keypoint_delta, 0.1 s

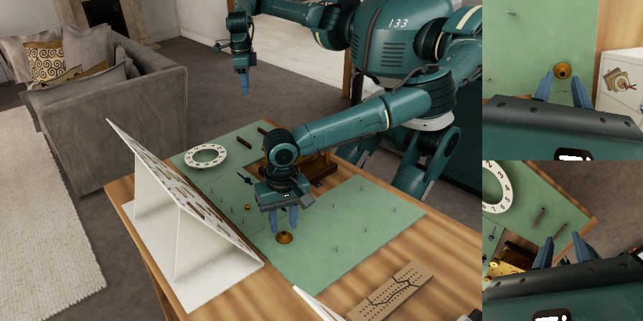R -31 452 1091, 1 100 0, 10 0 99, 34. L 39 577 576, 0 100 0, -97 0 -25, 34. Base. Camera 621, -6 56 83, 99 10 0

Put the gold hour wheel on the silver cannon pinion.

R500500500 L500515501 B500500500
